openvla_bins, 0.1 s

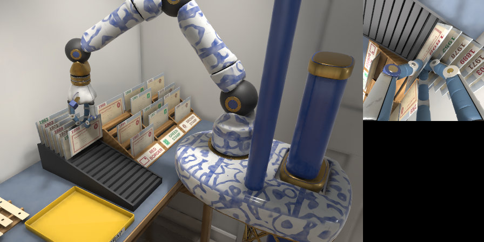R -329 7 1034, -8 87 49, -87 -31 40, 0, tips 0 -10 147, 5 4 147, -7 4 146. Base. Camera 704, 3 -88 -47

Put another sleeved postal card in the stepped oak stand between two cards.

137 114 133 127 129 127 0 128 128 128 128 128 128 128 128 128 128 128 128
